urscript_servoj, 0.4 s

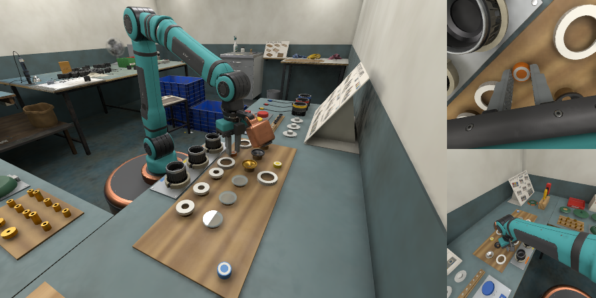R joints 37 1 113 0 66 12, 523 -342 21, 0 0 -100, 75 66 0, 26. Camera 586 -986 391, -13 86 -49, 99 14 -2
servoj([0.6372, 0.0121, 1.9782, 0.0004, 1.1479, 0.2173])
rq_move(196)

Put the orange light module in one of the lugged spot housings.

servoj([0.6455, -0.0506, 1.9417, 0.0006, 1.2484, 0.2089])
rq_move(219)
